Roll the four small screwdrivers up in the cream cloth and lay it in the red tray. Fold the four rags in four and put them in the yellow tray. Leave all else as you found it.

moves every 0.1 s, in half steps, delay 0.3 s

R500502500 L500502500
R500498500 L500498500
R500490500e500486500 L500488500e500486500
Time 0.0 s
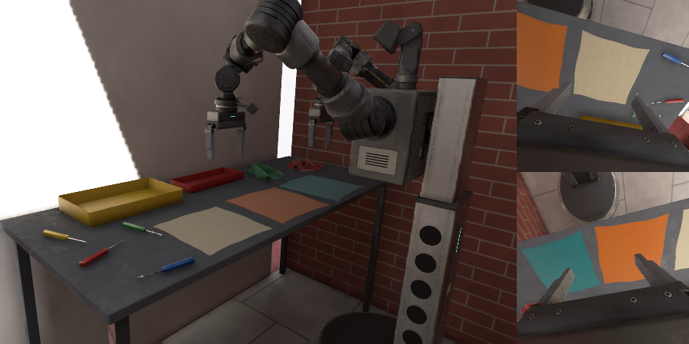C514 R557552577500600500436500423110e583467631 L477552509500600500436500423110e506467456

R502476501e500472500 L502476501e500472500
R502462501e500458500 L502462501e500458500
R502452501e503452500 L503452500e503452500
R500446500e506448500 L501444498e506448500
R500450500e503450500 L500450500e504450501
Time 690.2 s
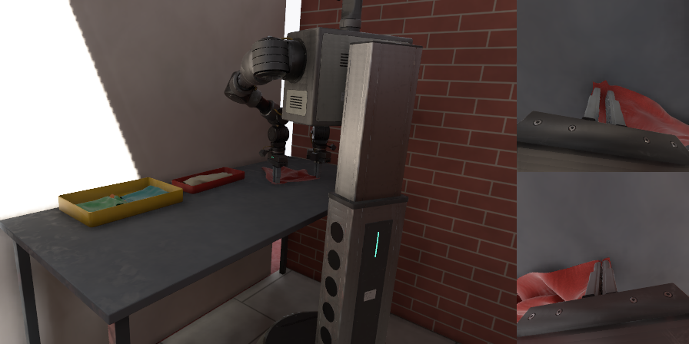C514 R573608670500600500568500427002e622503672 L522608640501600500459501591012e480506611

L500506500
hold
hold
L500508500
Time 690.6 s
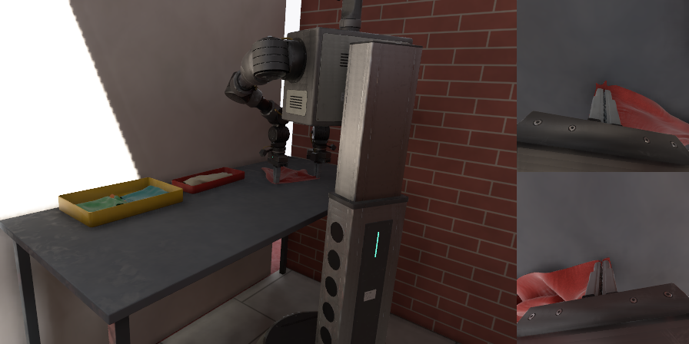C514 R573608670500600500568500427002e622503672 L523608640500600500459500591002e480506611

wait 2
R500492503498506499500 L498492499501496498500
R498472506497512500500 L497474500501490498500
R495448509497520503500 L494448500503486497500
R493432508497522503500 L494432498501482496500
R491422511497518503500 L493422496503482497500
R488422511 L491422495501484498500
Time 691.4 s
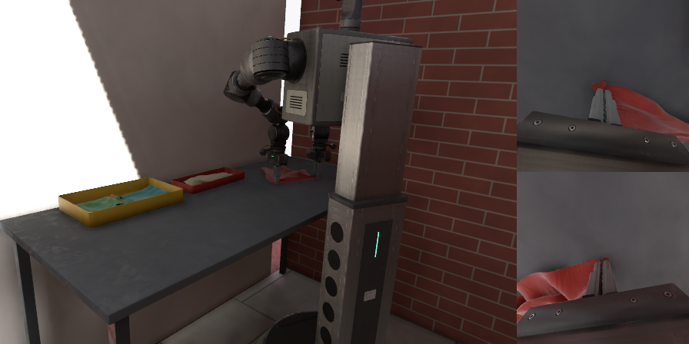C514 R573606670500600500565500424002e622501673 L522606640501600501456500590002e479505611

R485424511e495442506 L490424497500488500500e477442499
R484424510498498499500 L491424498498490499500
R484424510498494499500 L491426495497492500500
R484424510500492500500 L492424493499492502500
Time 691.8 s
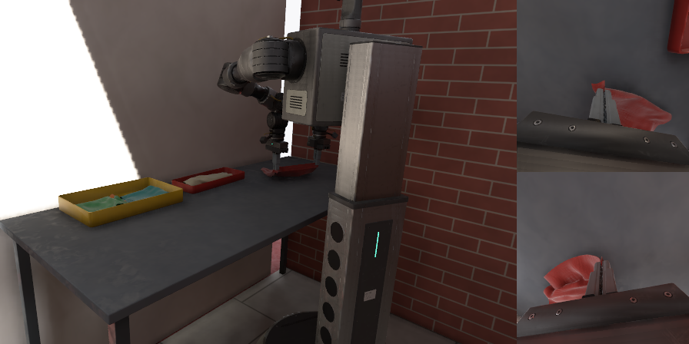C514 R571591672497600498556500417002e626493674 L521591640503600503446499584002e472496611

R483424507500490500500 L494424492499490502500e494420498
R483424504500490500500e485434495 L494424489500490500500e497406495
R482424500501490498500e480424493 L494424482500490500500e492404488
R481428494501490498500e484430491 L495428475498490499500e490422484
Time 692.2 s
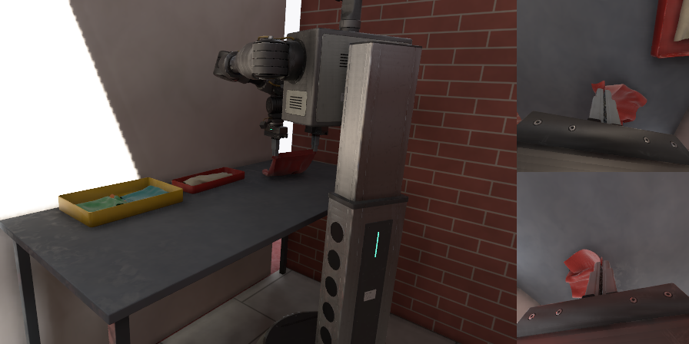C514 R567573675497600497560500420002e624479674 L519573639503600503440500580002e468481610

R484428488500488500500e486436488 L496428470498488499500e486438483
R485428484498488499500e486428485 L500430466500488500500e491434479
R486432480498488499500e486432483 L501432462499488502500e495424478
R486436477500488500500e489444482 L502436454499486502500e494432476
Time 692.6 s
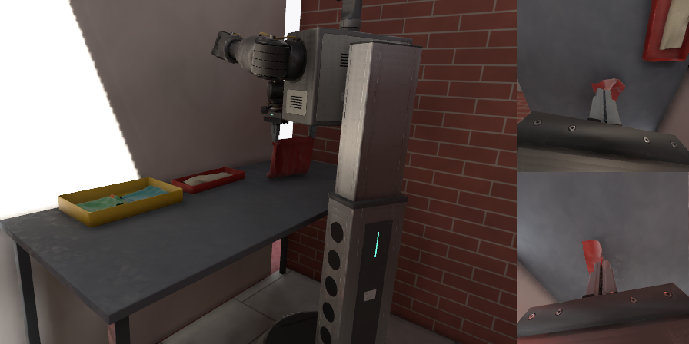C514 R563558674498600498566500424002e621465673 L518558635503600503435500576002e466464607

R486442470500486500500 L508440448498486499500e490448475
R489452461500484500500 L510452440498486499500e493458478
R494470452500486500500 L513470432497486500500
R497486445500486500500 L519486426499486502500
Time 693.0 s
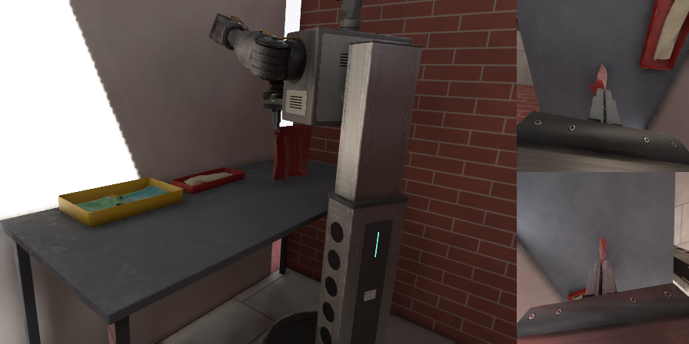C514 R560543670498600497572500430002e619453670 L519543627502600503428499569002e464451602

R503500442500486500500 L523500425499486502500
R503504442500486500500 L521504426500488500500
R502506454498490499500 L517504443498490499500
R501506472498494499500 L510504464
